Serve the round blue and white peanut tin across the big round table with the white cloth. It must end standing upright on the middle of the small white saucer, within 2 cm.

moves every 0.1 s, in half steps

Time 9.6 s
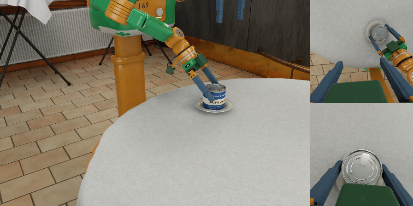C525 R545599482558576471455500411080e470526482 L557541502500600500415500447080e559490551

R497498502
R488488507
R479474512
R470460516
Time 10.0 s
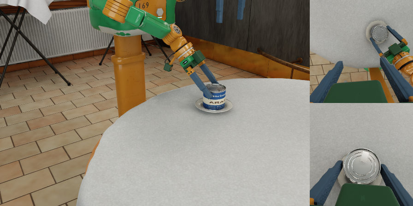C525 R542595483558576471455500411080e468525481 L557541502500600500415500447080e559490552

R462448520
R457436524
R456430525
R460432524
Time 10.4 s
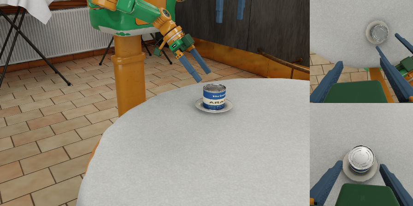C525 R533582487558576471455500411080e461516479 L557541502500600500415500447080e559490552

R467440519
R476454514e484458505
R483466511e489468506
R489482506
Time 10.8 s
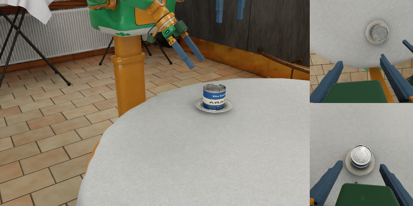C525 R529573490558576471455500411080e457507479 L557541502500600500416500447080e559490551

hold
R498500501
hold
hold
